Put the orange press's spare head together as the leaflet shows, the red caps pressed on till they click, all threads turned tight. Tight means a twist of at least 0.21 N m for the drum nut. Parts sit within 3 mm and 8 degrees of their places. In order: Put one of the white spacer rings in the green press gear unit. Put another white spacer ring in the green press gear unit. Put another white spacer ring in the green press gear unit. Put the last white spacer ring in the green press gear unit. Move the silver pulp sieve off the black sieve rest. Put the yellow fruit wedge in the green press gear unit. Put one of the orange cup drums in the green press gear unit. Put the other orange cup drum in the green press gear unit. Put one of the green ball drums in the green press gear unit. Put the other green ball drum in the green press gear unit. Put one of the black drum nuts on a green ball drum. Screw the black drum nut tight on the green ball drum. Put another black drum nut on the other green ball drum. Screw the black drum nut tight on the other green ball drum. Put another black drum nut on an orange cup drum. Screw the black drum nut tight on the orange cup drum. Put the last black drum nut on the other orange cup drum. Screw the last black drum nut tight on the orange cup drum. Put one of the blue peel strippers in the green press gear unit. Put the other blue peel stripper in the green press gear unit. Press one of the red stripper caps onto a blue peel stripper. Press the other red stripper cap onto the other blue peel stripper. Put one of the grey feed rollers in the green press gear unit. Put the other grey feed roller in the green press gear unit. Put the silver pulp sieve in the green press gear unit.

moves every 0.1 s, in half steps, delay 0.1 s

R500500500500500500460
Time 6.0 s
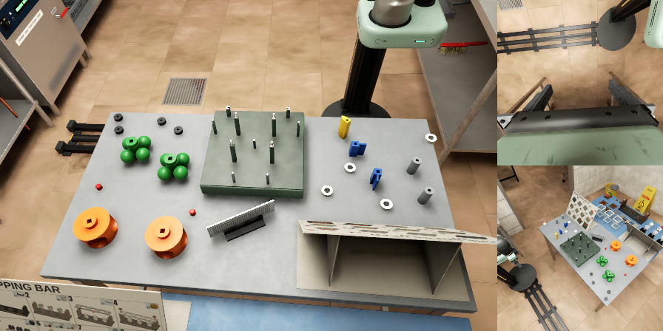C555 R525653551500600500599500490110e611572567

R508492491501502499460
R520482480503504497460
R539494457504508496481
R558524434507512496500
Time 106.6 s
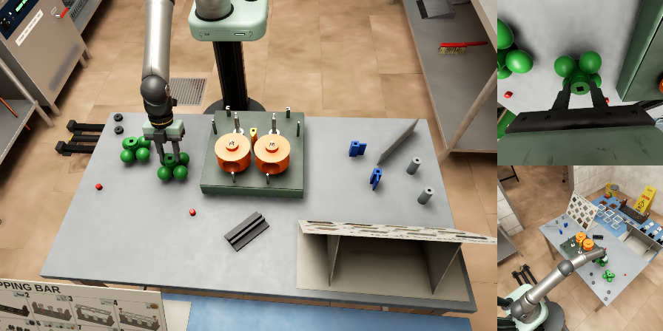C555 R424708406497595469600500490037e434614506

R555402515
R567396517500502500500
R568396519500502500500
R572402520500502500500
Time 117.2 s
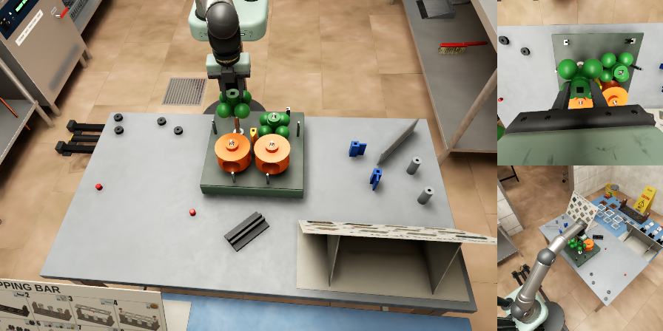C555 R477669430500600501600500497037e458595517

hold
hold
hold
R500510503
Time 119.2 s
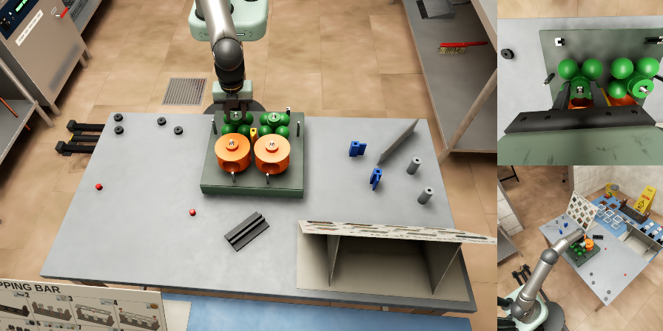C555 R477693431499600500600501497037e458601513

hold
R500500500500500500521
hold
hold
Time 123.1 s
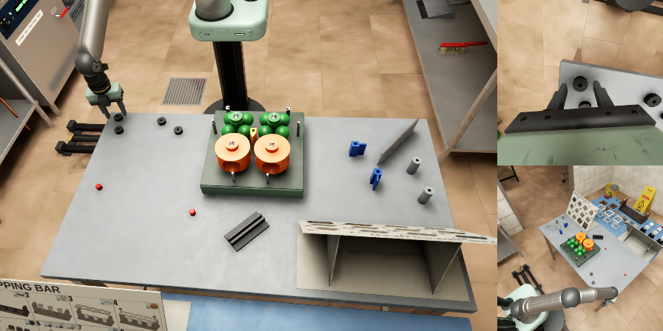C555 R362723468500600500599500516050e397606529

R500518500
R500510500500500500470
R500504500
hold
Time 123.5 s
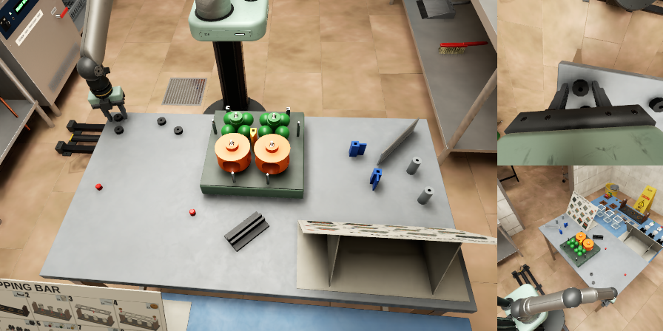C555 R362726468500600500599500516031e396608528

hold
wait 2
R508476497500496500500
R524454493500492500500
R558450481501482501500
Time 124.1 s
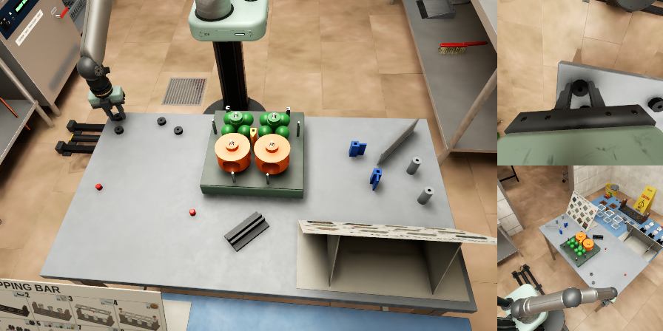C555 R364722468500600499598500518031e398604529

R589456472501470501500
R604458467500466500500
R608460466500466500500
R610462464501464499500
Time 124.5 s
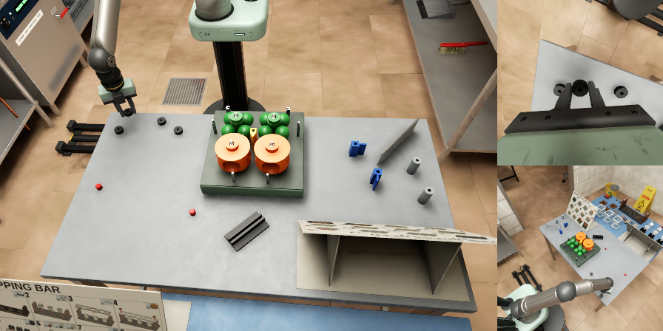C555 R383712462500600500592501539031e409596528

R611462463501464499500
R608460466500464500500
R608462466500464500500
R610460464500464500500
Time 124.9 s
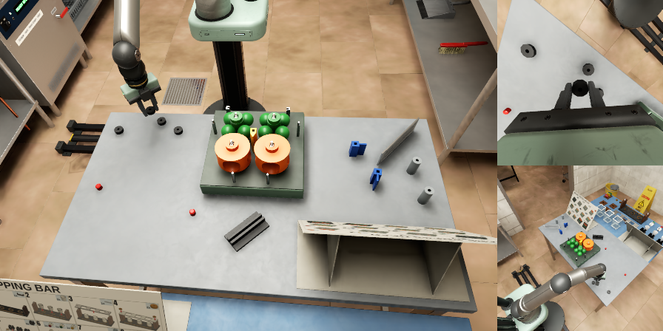C555 R404705454500600500580500560031e417593527

R607462465499466499500
R608462466500466497500
R608460466501464499500
R608462463500464500500
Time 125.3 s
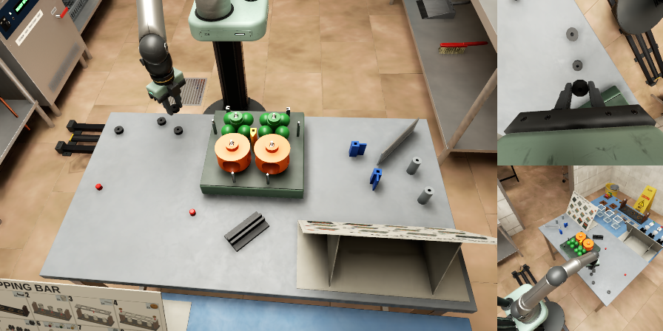C555 R429696447500600500561500579031e426591524

R610462464500464500500
R608462466500464500500e536516477
R608462466500464500500
R607464465500466500500
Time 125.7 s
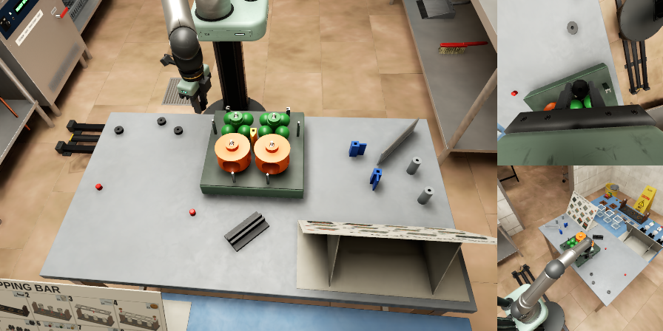C555 R453688438500600500537500593031e435593520

R603472466499468499500
R577494475499474499500
R546514487500484500500
R521514493500492500500
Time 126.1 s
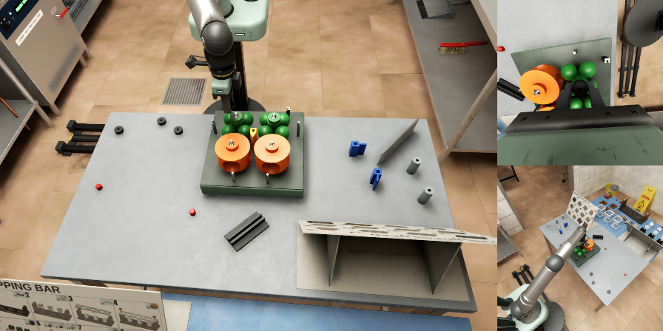C555 R475683431500600500512500599031e446601513

R508506497
R501502499
hold
hold
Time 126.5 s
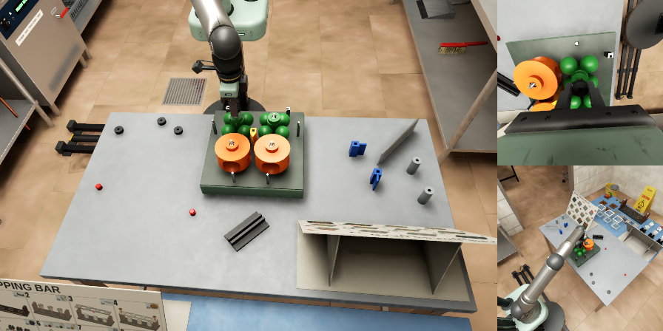C555 R477684430500600500510500600031e446601512

hold
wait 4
R500508500
R500516500
R500522500
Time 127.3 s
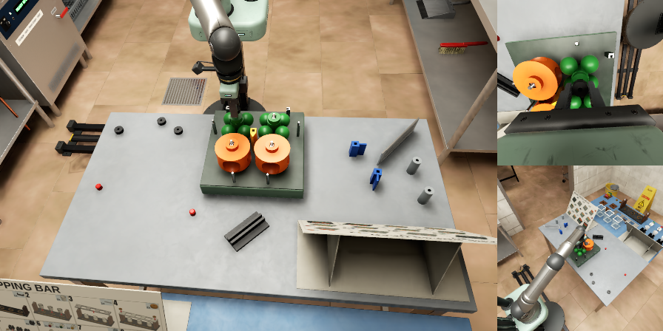C555 R477685430500600500510500600031e446601512

R499520501
R499512501
R500504500
hold
hold
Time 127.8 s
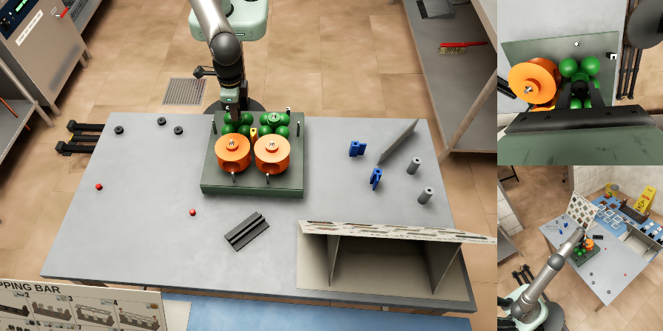C555 R477688430500600500510500599031e446603511

R500504500500548500500
R500504500500596500500
R500504500500612500500
R500504500500614500500
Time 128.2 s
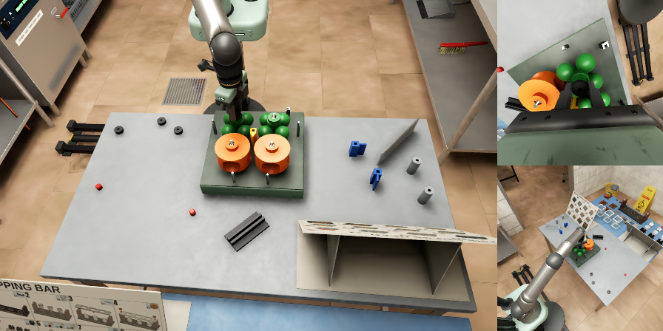C555 R477689430500600500562500579031e450601512

R500504500500614500500
R501504499500614500500
R501504499500614500500
R501504499500614500500
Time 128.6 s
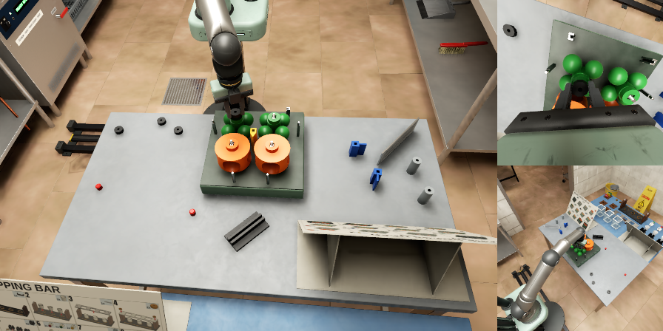C555 R477689430500600500600500504031e456600513

R501504499500614500500
R501504499500614500500
R501504499500614500500e523500503
R501504499500614500500
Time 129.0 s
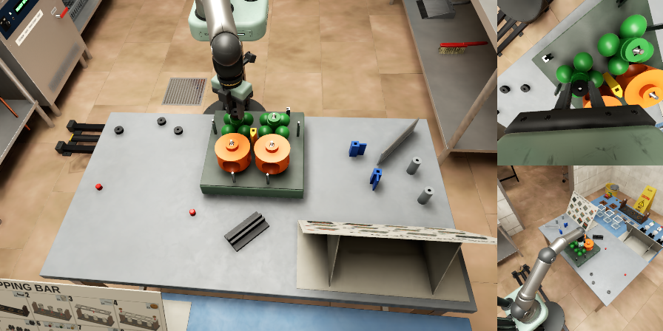C555 R477689430500600500576500435031e461599514

R501504499500614500500
R501504499500614500500
R501504499500614500500
R501504499500614500500
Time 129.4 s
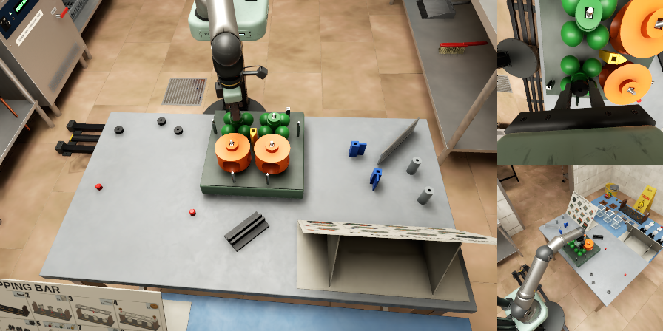C555 R477689430500600500489500401031e468600515

R501502499500614500500
R501502499500608500500
R501502499500582500500
R501502499500550500510
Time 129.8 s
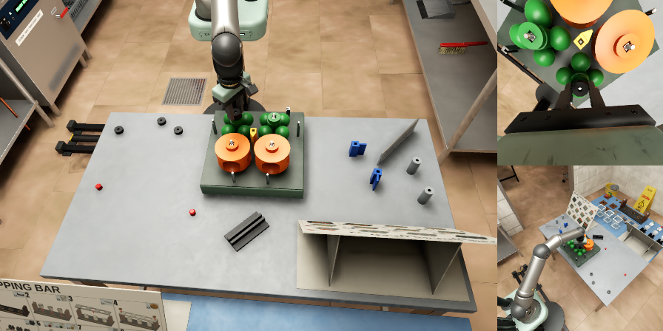C555 R477689430500600500427500432031e473600516

R501502499500524500500
hold
hold
R500500500499492499500
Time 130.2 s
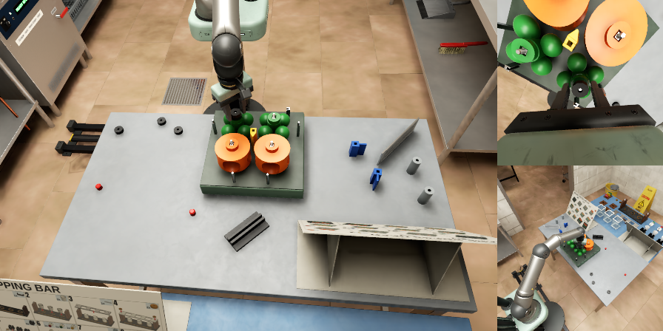C555 R477689430500600500417500444041e475601516

R500500500500450500500
R499498501500406500500
R500498500500388500500
R500500500500384500500
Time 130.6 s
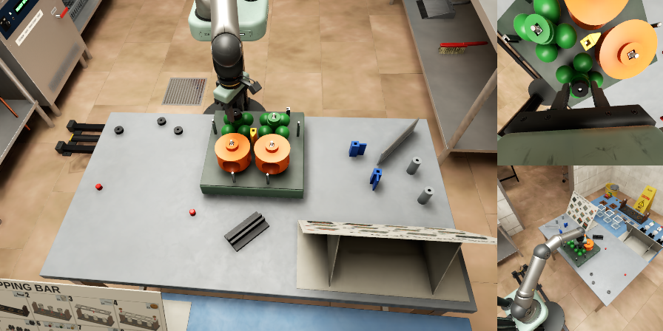C555 R477689430500600500452500412041e472600516

R500502500500384500500
R499500501500384500500
R500500500500384500500
R500500500500384500500
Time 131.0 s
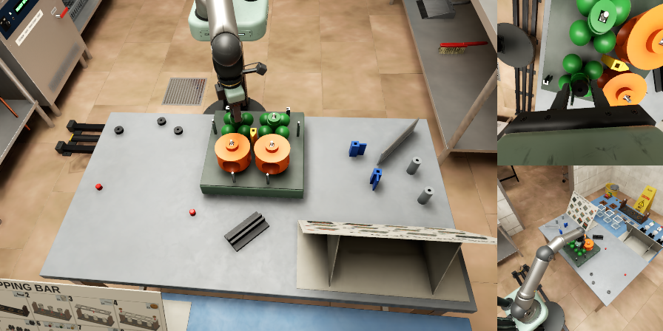C555 R477689430500600500549500413041e464599515

R500500500500384500500
R500500500500384500500
R500500500501384501500e466506492
R500500500501384501500
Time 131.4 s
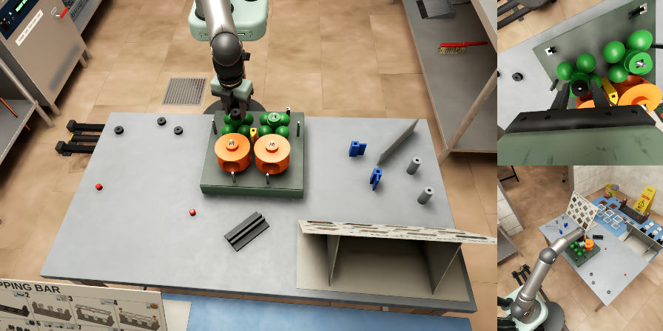C555 R477689430500600500596500472041e460599514

R500500500500384500500
R500500500500384500500
R500500500500384500500
R500500500500384500500
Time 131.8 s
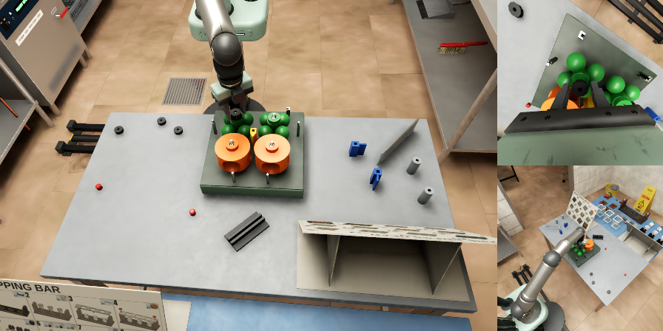C555 R477689430500600500575500566041e451601512

R500500500500384500500
R500502500500384500500
R500502500500384500500
R500500500500384500500
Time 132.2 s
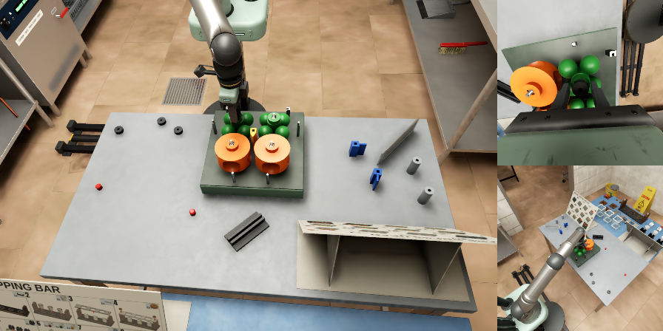C555 R477689430500600500507500600041e447602511

R500500500500384500500
R500500500500382500500
R500500500500382500500
R500500500500390500500
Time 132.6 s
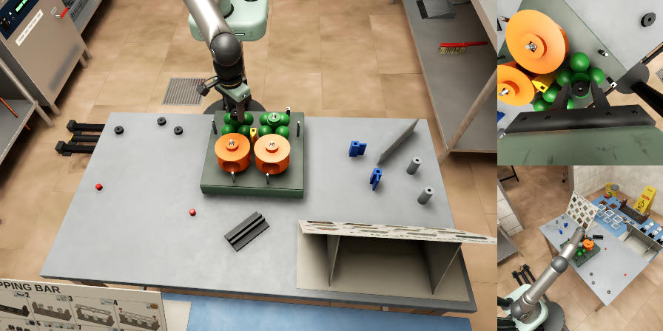C555 R477689430500600500419500559041e440606509

R500500500500418500500e479514493
R500500500499452501479
R500502500500478500500
hold
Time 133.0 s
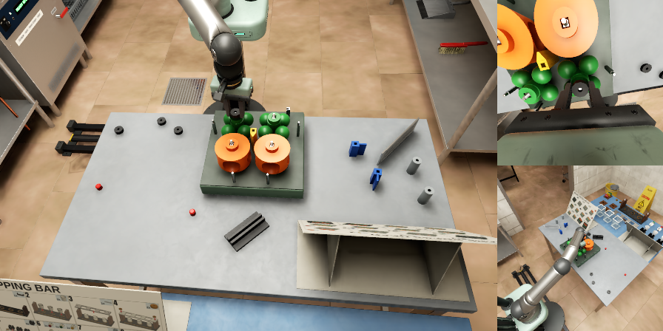C555 R477689430500600500402500519031e437608508

R500500500500500500500
hold
hold
R500502500500550500500
R500502500500600500500
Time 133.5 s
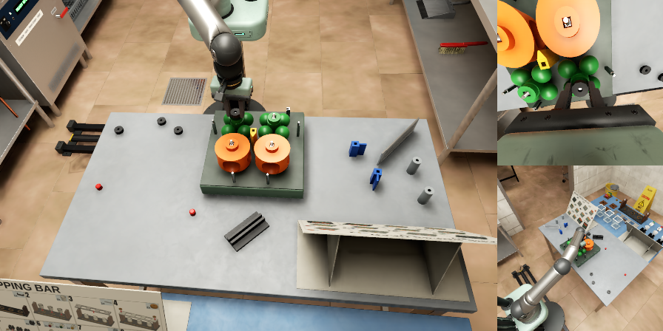C555 R477689430500600500403500524031e437608508

R500502500500614500500
R500502500500616500500
R501502499500616500500
R501502499500616500500
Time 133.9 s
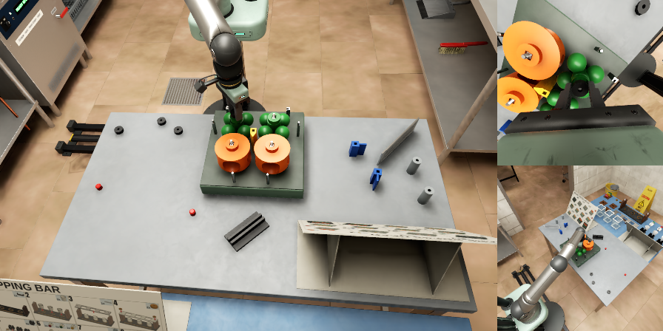C555 R477689430500600500457500590031e442605510

R501502499500616500500
R501502499500616500500
R501502499500616500500e521492507
R501502499500616500500
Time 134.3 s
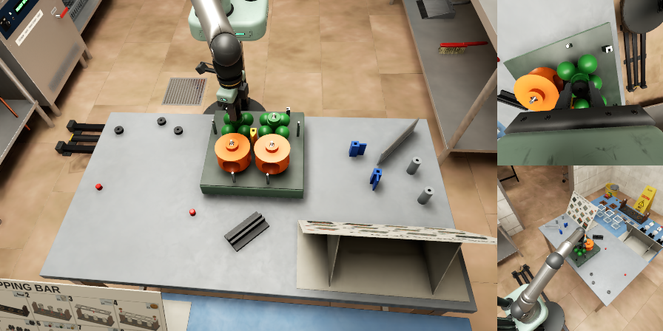C555 R477689430500600500543500590031e448602511

R501502499500618500500
R501502499500618500500
R501502499500616500500
R501502499500616500500
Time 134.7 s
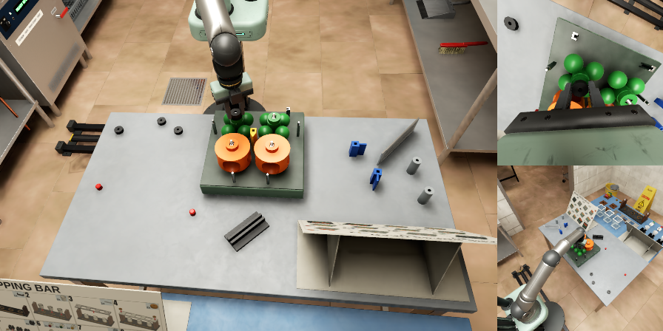C555 R477689430500600500597500523031e454600513

R501502499500616500500
R501502499500616500500
R500502497500616500500
R500502497500616500500
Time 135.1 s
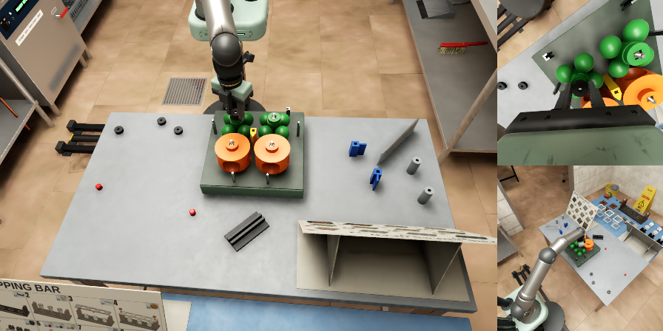C555 R477689430500600500572500430031e462599514

R499502499500616500500
R499502499500616500500
R499502499500616500500
R500502500500618500500
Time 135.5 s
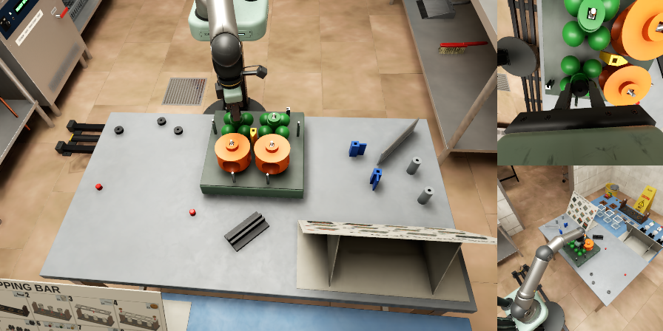C555 R477689430501600500491500400031e468599515

R500502500501618501500e523506503
R500502500501610501500
R500502500500582500500
R500502500500550500510
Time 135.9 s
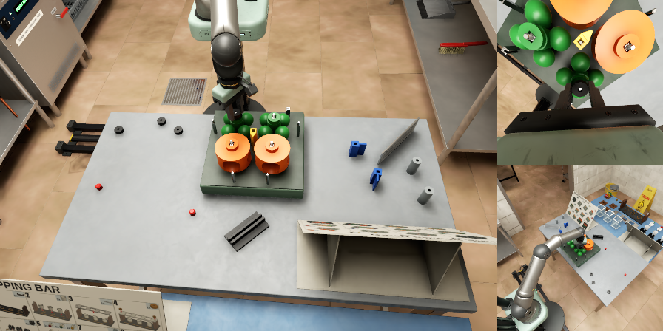C555 R477689430500600500423500436031e473600516

R500502500500522500500
R500502500500506500500
hold
R500498500500492500500
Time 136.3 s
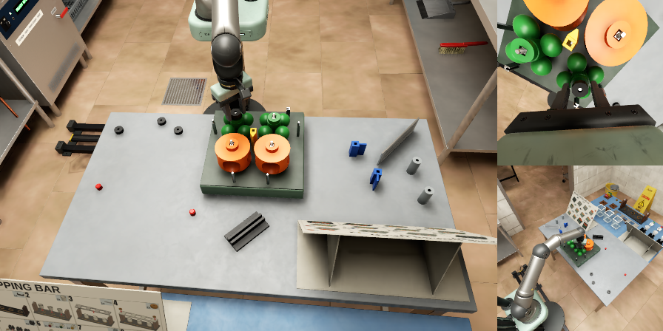C555 R477689430500600500417500444041e474601516

R500498500500450500500
R500500500500406500500
R500500500500386500500
R500500500500384500500
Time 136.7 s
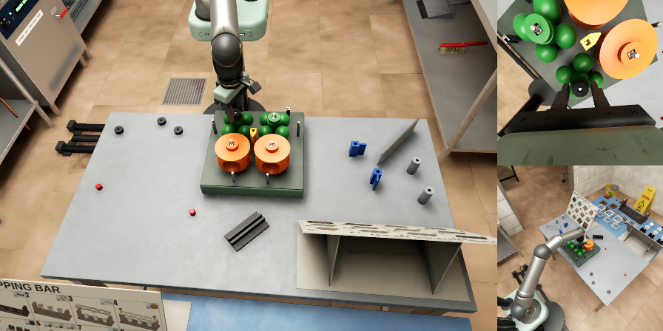C555 R477689430500600500462500407041e470600515

R500500500500384500500
R500500500500384500500
R500500500500384500500
R500500500500384500500
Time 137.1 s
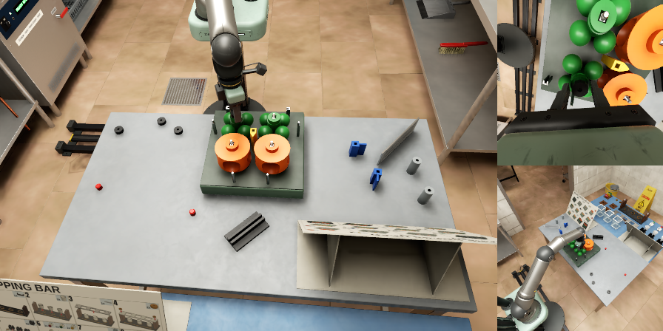C555 R477689430500600500549500413041e464599514

R500500500500384500500
R500500500500384500500
R500500500500384500500
R500500500500384500500
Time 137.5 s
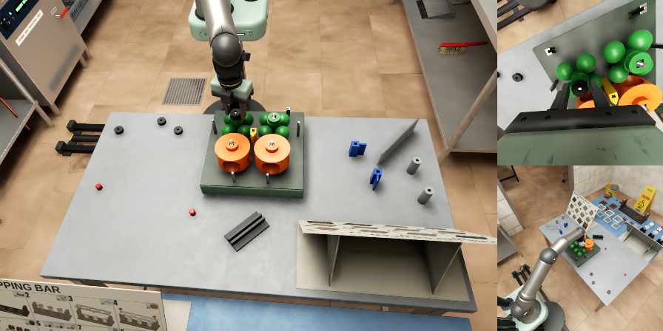C555 R477689430500600500599500483041e458600513

R500500500500384500500
R500502500500384500500
R500502500500384500500
R500500500499384501500
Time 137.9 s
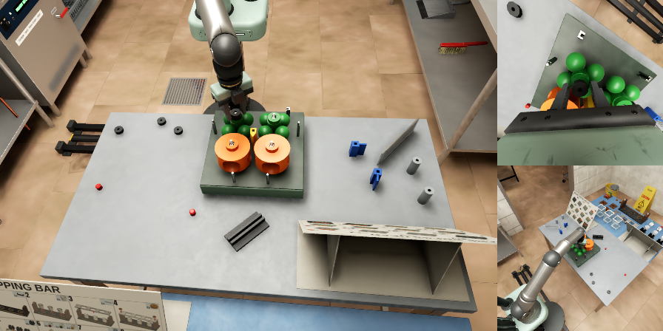C555 R477689430500600500575500566041e451601512

R500498500499384501500
R500500500500384500500e467514491
R499502499500384500500
R499500499500384500500
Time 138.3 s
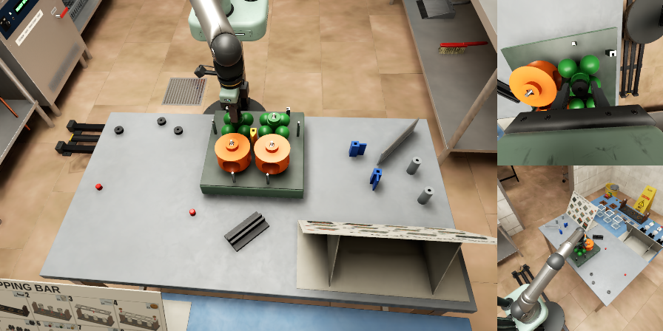C555 R477689430500600500496500600041e445603511

R501500501500382500500
R500500500500384500500
R500500500500384500500
R500500500500390500500
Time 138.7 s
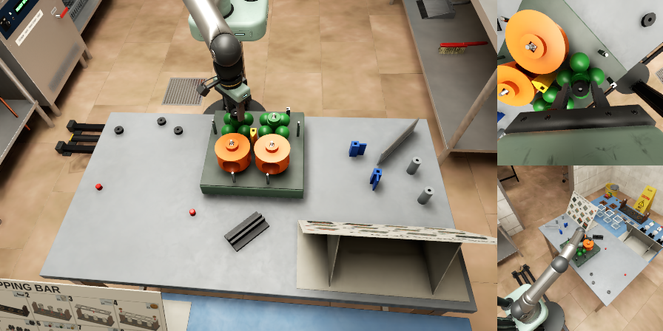C555 R477689430500600500426500568041e441606510

R500500500500418500500
R500500500500450500479
R500500500500478500500
R500500500500494500500
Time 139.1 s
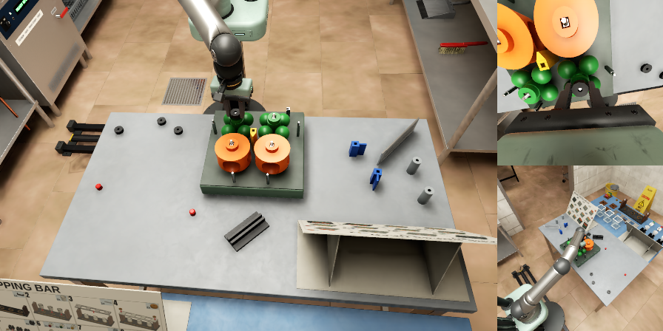C555 R477689430500600500402500520031e437608508

hold
hold
hold
R500502500500550500500
R500502500500600500500
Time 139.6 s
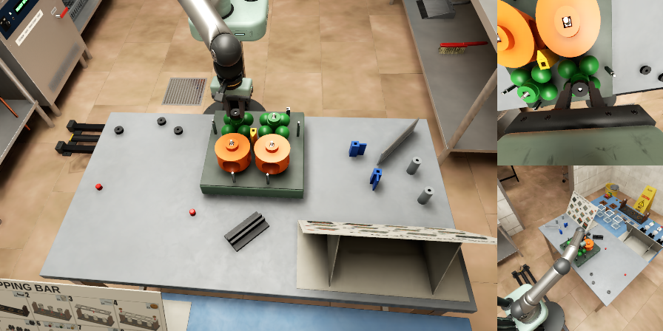C555 R477689430500600500403500524031e437608508

R500502500500616500500e520486505
R500502500500616500500
R501502499500616500500
R501502499500616500500
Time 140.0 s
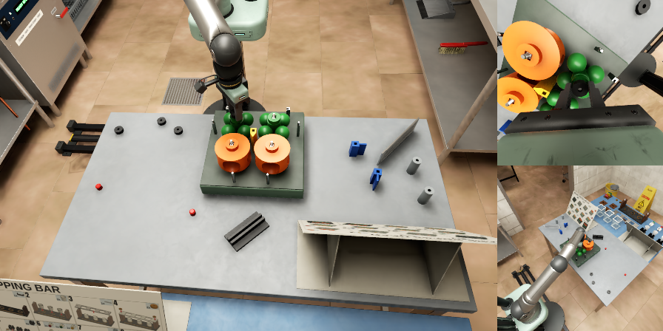C555 R477689430500600500457500590031e442605510

R501502499500616500500
R501502499500616500500
R501502499500616500500
R501502499500616500500
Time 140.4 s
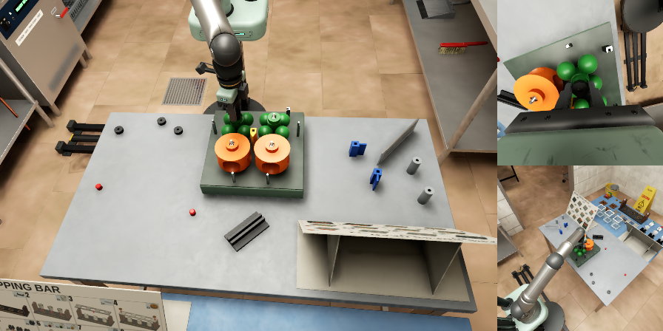C555 R477689430500600500553500585031e449601512

R501502499500616500500
R501502499500616500500e524496504
R501502499500616500500
R501502499500618500500
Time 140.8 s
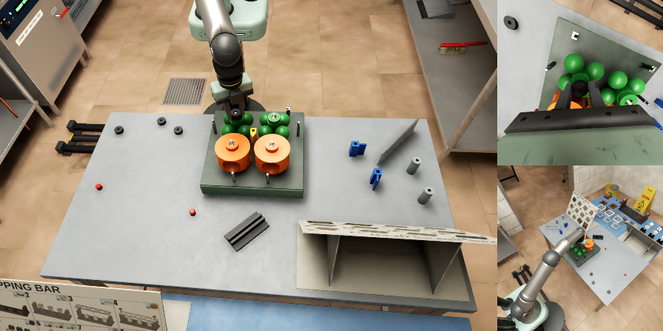C555 R477689430500600500597500524031e454600513

R501502499500618500500
R501502499500616500500
R500502497500616500500
R500502497500616500500
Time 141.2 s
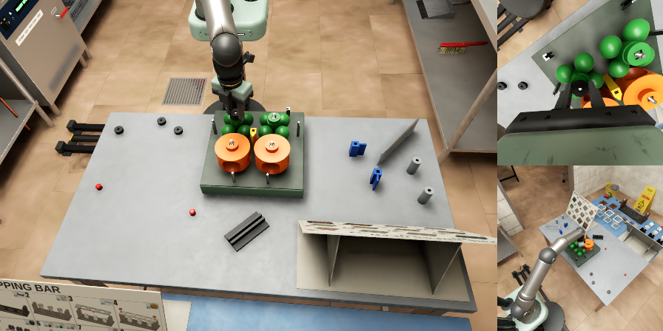C555 R477689430500600500572500430031e462599514

R499502499500616500500
R499502499500616500500
R500502500500618500500
R500502500500616500500
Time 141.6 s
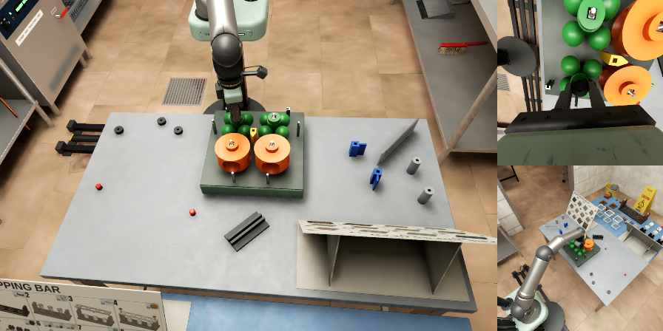C555 R477689430500600500491500400031e468600515

R500502500500616500500
R500502500500610500500
R500502500500582500500
R500502500500550500510
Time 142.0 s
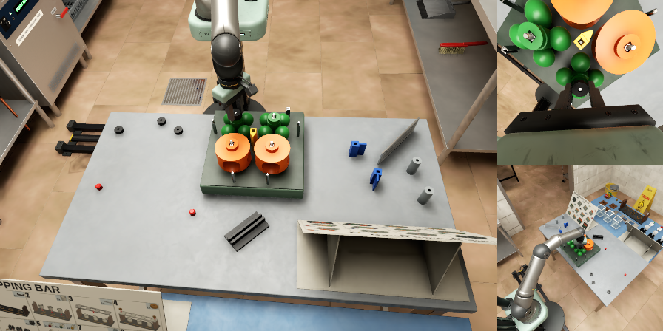C555 R477689430500600500427500432031e473601516

R500502500500524500500
hold
hold
R500500500500492500500
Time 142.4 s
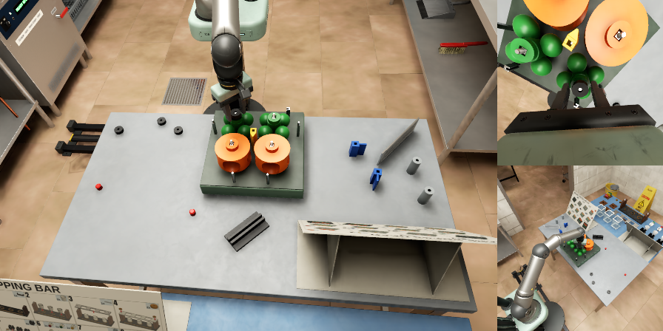C555 R477689430500600500417500444041e475601516

R500500500500450500500
R500498500500406500500e470494496
R500498500500388500500
R499500499500384500500
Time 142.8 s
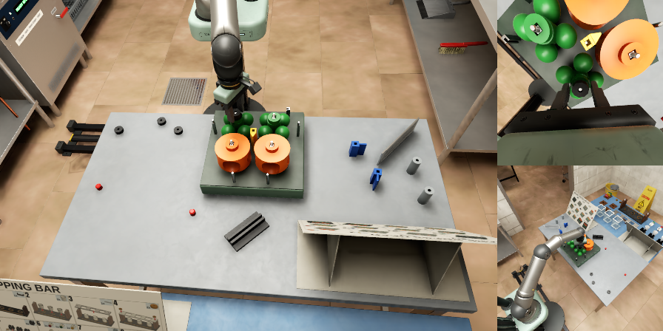C555 R477689430500600500452500412041e472600515

R500500500500384500500
R500500500500384500500
R500500500500382500500
R500500500500382500500
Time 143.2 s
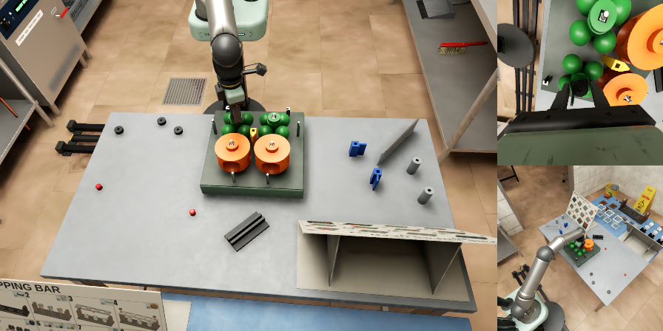C555 R477689430500600500539500408041e465600515

R500500500500384500500
R500500500500384500500
R500502500500384500500
R500500500500384500500
